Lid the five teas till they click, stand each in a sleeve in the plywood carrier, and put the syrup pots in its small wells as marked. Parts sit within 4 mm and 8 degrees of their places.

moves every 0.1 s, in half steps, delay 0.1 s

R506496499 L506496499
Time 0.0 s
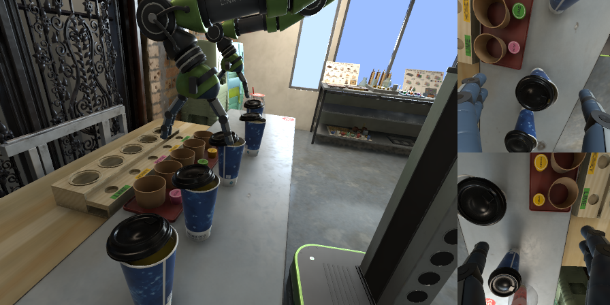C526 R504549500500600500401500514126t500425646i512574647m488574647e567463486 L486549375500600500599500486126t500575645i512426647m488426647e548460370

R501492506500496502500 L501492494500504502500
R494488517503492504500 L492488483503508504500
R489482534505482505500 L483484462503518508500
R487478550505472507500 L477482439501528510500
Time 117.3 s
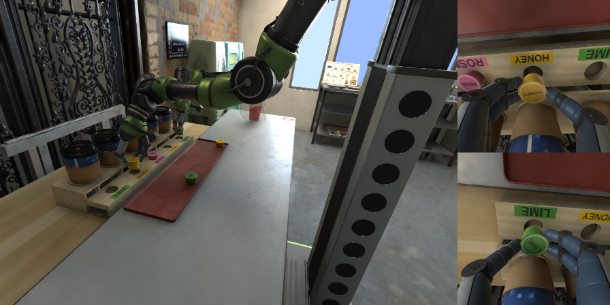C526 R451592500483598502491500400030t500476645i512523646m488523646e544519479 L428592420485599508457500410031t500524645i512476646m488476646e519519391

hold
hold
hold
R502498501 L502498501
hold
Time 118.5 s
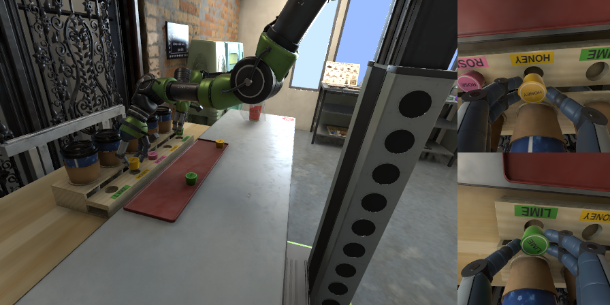C526 R451593500483598502491500400030t500476645i512523646m488523646e543519480 L428593420485598508457501410031t500524645i512476646m488476646e519519391

R500530500 L502530499
R500528500t500508498i500494498m500494499 L502526499t500494499i500506499m500506499
R502518499t500503499i500498499m500498499 L502516499t500498500i500502500m500502500
Rt500499500i500501500m500501500 Lt500501500i500499500m500499500
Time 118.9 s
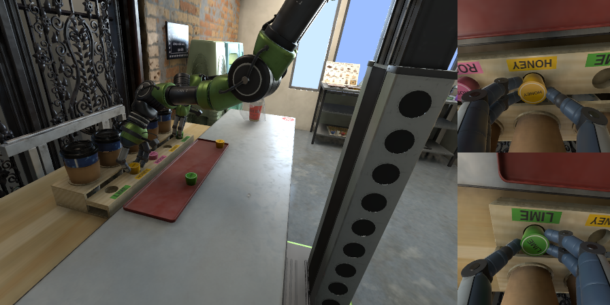C526 R450598500483598502491500400031t500476645i512523646m488523646e542518480 L428598420486599508457501410031t500524645i512476646m488476646e517518392

Rt500498500i500502500m500502500 Lt500502500i500498500m500498500
Rt500497500i500503500m500503500 Lt500503500i500497500m500497500
Rt500496500i500504500m500504500 Lt500504500i500496500m500496500
Rt500493500i500506500m500506500 Lt500505500i500494500m500495500
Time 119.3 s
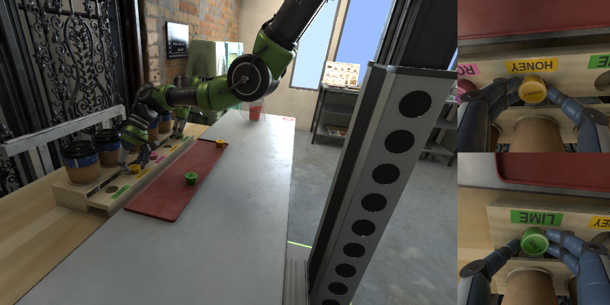C526 R450599500483598502491500400035t500473646i512526646m488526646e541518480 L428599420485599508457501410036t500527645i512474647m488474647e517518392

Rt500495500 Lt500504500m500496500
Lt500503500m500497500
hold
hold
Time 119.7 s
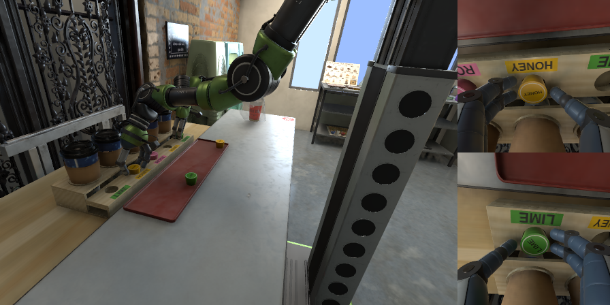C526 R450599500483598502491500400047t500467646i512532646m488531647e541518480 L428599420485599508457501410047t500533645i512468647m488468647e517518392

hold
R506482498 L506484498
R514466496t500498500i500502500m500502500 L514466496t500502500i500498500m500498500
R539444490 L537444492
R568436482500498500500t500498500m500502500 L569436488500502500500
R603444473500496500500 L606446485499506502500
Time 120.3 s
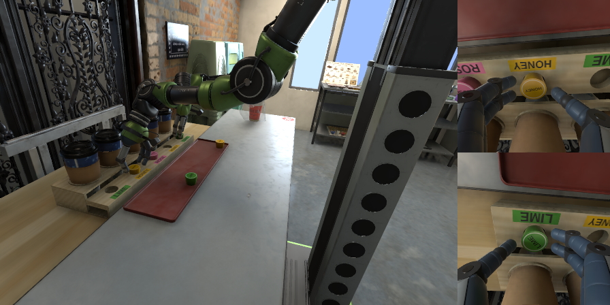C526 R452595500483598502491500400050t500466646i512533646m488533646e545520479 L430596420485599509457501410050t500534645i512467647m488467647e520519391

R628462467500494500500 L632462482499508502500
R645480462500492500500 L648478480498508501500
R649488463500492500500 L652486479500508500500
R649490463500492500500 L652490479500508500500
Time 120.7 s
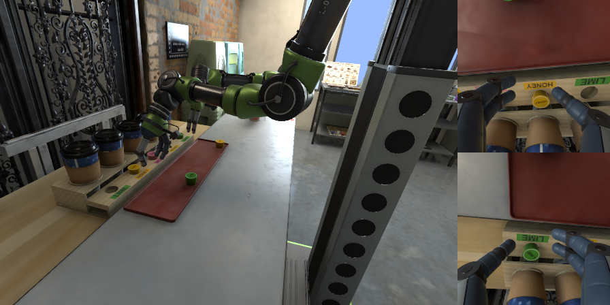C526 R470588495482598501493500400051t500465646i512533646m488534646e565526478 L448588417484598509454500411051t500534645i512466647m488467647e538526382

R640490466500492500500 L643492479500508500500
R617492472 L618492484
R586494480499496498500 L588494487500504500500
R550496487 L550496493
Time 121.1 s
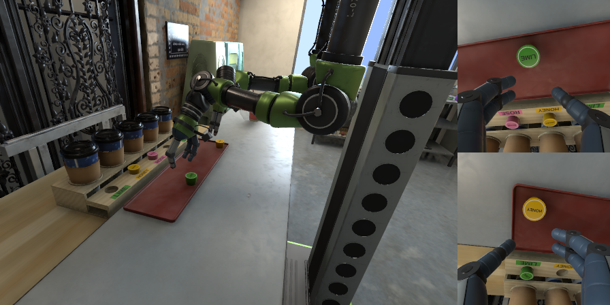C526 R492587490482598501498501400051t500465646i512533646m488534646e587527479 L471587414484598509451500413051t500534645i512466647m488467647e556528371

R523498494499498498500 L524500496499502498500
L508500498
hold
R502500499
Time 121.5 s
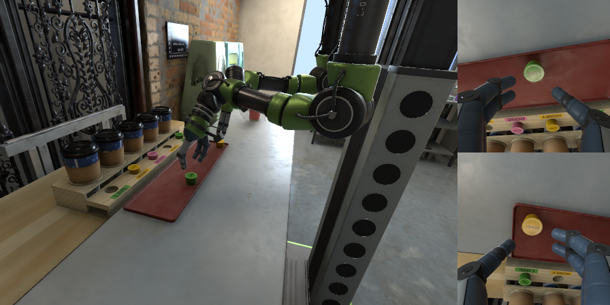C526 R498586488482598501499500400051t500465646i512533646m488534646e593527480 L477586413485598509450500414051t500534645i512466647m488467647e560527367

hold
hold
hold
L502500499
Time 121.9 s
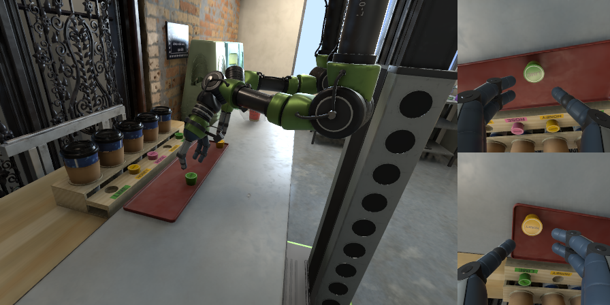C526 R498586488483598500499500400051t500465646i512533646m488534646e593527480 L477586413485598509449500414051t500534645i512466647m488467647e560527367

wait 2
R502514501 L502514499
R501530502 L502530499
R499550504 L502550499
R497560503 L500560500
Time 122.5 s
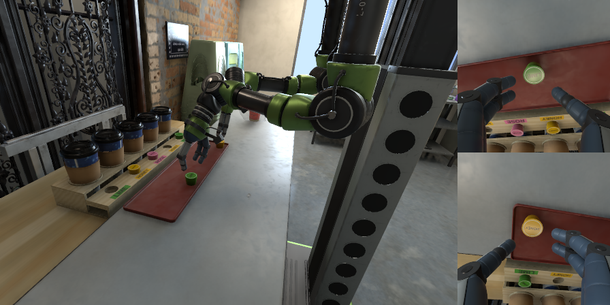C526 R498588488483599500499500400051t500465646i512533646m488534646e593527480 L477588413485598509449500414051t500534645i512466647m488467647e560527367

R499560502 L500560500
R501552502 L500550500
R502534499 L502532499
hold
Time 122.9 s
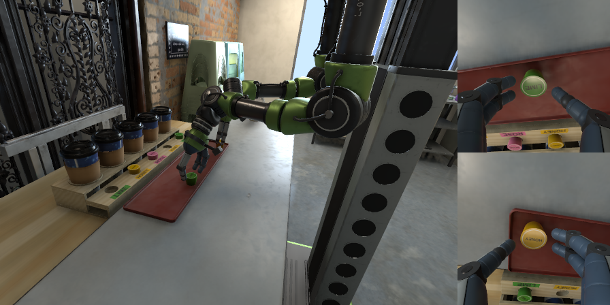C526 R497598489483599500499500400051t500465646i512533646m488534646e591527480 L477598413485599509450500414051t500534645i512466647m488467647e559527368

hold
R502500499t500504500i500496500m500496500 Lt500496500i500504500m500504500
Rt500512500i500488500m500488500 Lt500489500i500512500m500512500
Rt500512500m500488500 L502500499t500489500i500512500m500512500
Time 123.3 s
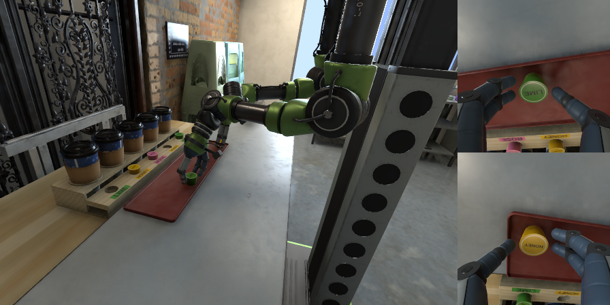C526 R497600489483598500499500400050t500466646i512533646m488533646e591527480 L477600413485598509449500414049t500534645i512467647m488467647e558527369

Rt500511500i500489500m500489500 Lt500489500i500511500m500511500
Rt500503499i500498500m500498500 Lt500497499i500502499m500502499
Rt500507497i500496498m500496498 Lt500494498i500504498m500504498
Rt500511496i500493497m500493497 Lt500490496i500507497m500507497
